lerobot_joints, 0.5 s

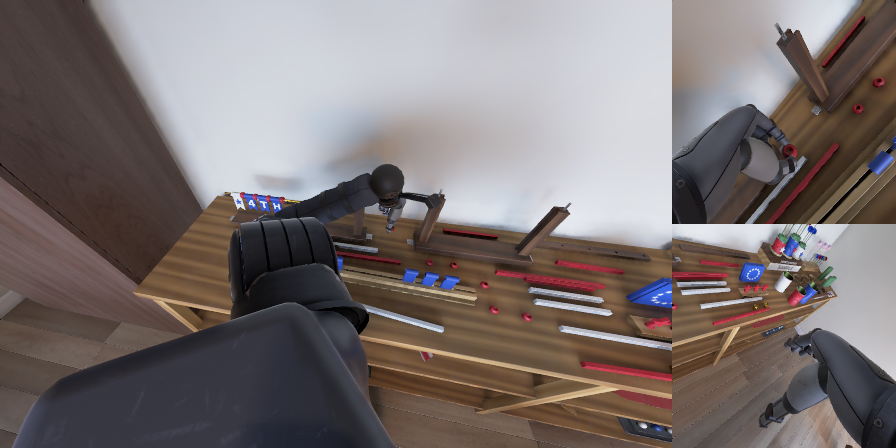R joints 72 48 -49 121 -121 102 -124, 511 -200 1177, 0 0 -100, 100 0 0, 96, tips 15 -12 123, 21 106 124, 4 106 125, -13 107 122, -28 104 102. L joints -12 50 23 128 35 -99 51, 391 454 1003, -6 -8 -99, -75 -65 10, 9, tips 15 -30 124, 15 -61 125, 6 -45 63, -10 -43 56, -22 -42 51. Torso joints 775. Base. Head 70 46. Camera 77 76 1488, 24 65 -72, 94 -34 0
{"right_j1.pos": 72.1, "right_j2.pos": 48.1, "right_j3.pos": -48.7, "right_j4.pos": 121.0, "right_j5.pos": -121.3, "right_j6.pos": 102.4, "right_j7.pos": -123.5, "right_grip.pos": 100, "right_thumb_x.pos": 15.0, "right_thumb_y.pos": -12.0, "right_thumb_z.pos": 123.1, "right_index_x.pos": 21.1, "right_index_y.pos": 105.6, "right_index_z.pos": 124.2, "right_middle_x.pos": 4.0, "right_middle_y.pos": 106.3, "right_middle_z.pos": 125.3, "right_ring_x.pos": -12.5, "right_ring_y.pos": 106.7, "right_ring_z.pos": 121.6, "right_little_x.pos": -28.1, "right_little_y.pos": 104.4, "right_little_z.pos": 102.2, "left_j1.pos": -12.0, "left_j2.pos": 50.2, "left_j3.pos": 23.1, "left_j4.pos": 128.2, "left_j5.pos": 34.7, "left_j6.pos": -98.9, "left_j7.pos": 51.1, "left_grip.pos": 9, "left_thumb_x.pos": 15.3, "left_thumb_y.pos": -29.7, "left_thumb_z.pos": 124.0, "left_index_x.pos": 15.4, "left_index_y.pos": -61.5, "left_index_z.pos": 125.0, "left_middle_x.pos": 6.4, "left_middle_y.pos": -45.0, "left_middle_z.pos": 62.9, "left_ring_x.pos": -10.0, "left_ring_y.pos": -43.3, "left_ring_z.pos": 55.7, "left_little_x.pos": -21.8, "left_little_y.pos": -41.5, "left_little_z.pos": 50.9, "t1.pos": 774.9, "forward.pos": 0.0, "left.pos": 0.0, "turn_left.pos": 0.0, "pan.pos": 70.0, "tilt.pos": 45.9}

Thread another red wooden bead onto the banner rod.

{"right_j1.pos": 72.1, "right_j2.pos": 48.1, "right_j3.pos": -48.7, "right_j4.pos": 121.0, "right_j5.pos": -121.3, "right_j6.pos": 102.5, "right_j7.pos": -123.5, "right_grip.pos": 100, "right_thumb_x.pos": 14.9, "right_thumb_y.pos": -12.0, "right_thumb_z.pos": 123.1, "right_index_x.pos": 21.1, "right_index_y.pos": 105.6, "right_index_z.pos": 124.3, "right_middle_x.pos": 3.9, "right_middle_y.pos": 106.3, "right_middle_z.pos": 125.3, "right_ring_x.pos": -12.6, "right_ring_y.pos": 106.7, "right_ring_z.pos": 121.6, "right_little_x.pos": -28.2, "right_little_y.pos": 104.3, "right_little_z.pos": 102.2, "left_j1.pos": -32.6, "left_j2.pos": 47.0, "left_j3.pos": 49.8, "left_j4.pos": 131.5, "left_j5.pos": 33.5, "left_j6.pos": -105.1, "left_j7.pos": 34.1, "left_grip.pos": 0, "left_thumb_x.pos": 16.5, "left_thumb_y.pos": -46.2, "left_thumb_z.pos": 119.0, "left_index_x.pos": 18.2, "left_index_y.pos": -46.7, "left_index_z.pos": 119.6, "left_middle_x.pos": 6.4, "left_middle_y.pos": -45.1, "left_middle_z.pos": 62.8, "left_ring_x.pos": -10.1, "left_ring_y.pos": -43.6, "left_ring_z.pos": 55.5, "left_little_x.pos": -21.2, "left_little_y.pos": -40.9, "left_little_z.pos": 51.0, "t1.pos": 774.9, "forward.pos": 0.0, "left.pos": 0.0, "turn_left.pos": 0.0, "pan.pos": 69.9, "tilt.pos": 45.8}
